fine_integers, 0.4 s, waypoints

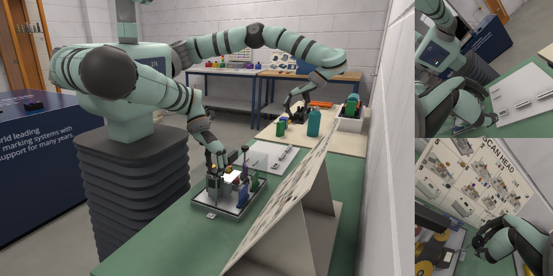R 401 -106 132, -1 1 -100, 93 -37 -1, 15, tips 7 25 103, 23 54 105, 4 52 104. L 511 299 213, 0 0 -100, 95 32 0, 35, tips 13 -15 104, 20 -63 106, 6 -63 105. Base. Camera 715 -652 469, -49 80 -36, 85 52 -2
40090,-10579,13225,-25961,-17538,18,1514,746,2524,10349,2312,5444,10542,415,5154,10415,51063,29947,21329,18267,25551,56,3529,1305,-1527,10448,2001,-6293,10561,563,-6338,10504,0,0,0

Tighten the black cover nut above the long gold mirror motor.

40153,-10287,13258,-25985,-17511,23,2416,879,1902,10363,2316,5978,10548,572,5876,10502,51088,30106,21279,18258,25542,31,3492,1333,-1567,10476,2004,-6287,10563,567,-6332,10505,-2,-1,0
